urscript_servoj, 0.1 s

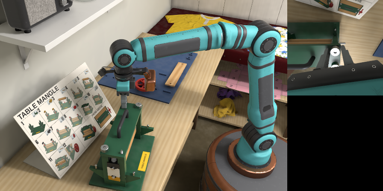R joints -32 11 84 0 85 -168, 662 377 205, 0 0 -100, 34 -94 0, 34. Base. Camera 299 1205 934, 25 -75 -61, -94 -33 1
servoj([-0.5600, 0.1874, 1.4729, -0.0004, 1.4765, -2.9237])
rq_move(177)
set_base([0.000, 0.000, 0.0000])

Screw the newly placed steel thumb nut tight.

servoj([-0.5598, 0.1865, 1.4732, -0.0009, 1.4786, -2.5800])
rq_move(225)
set_base([0.000, 0.000, 0.0001])
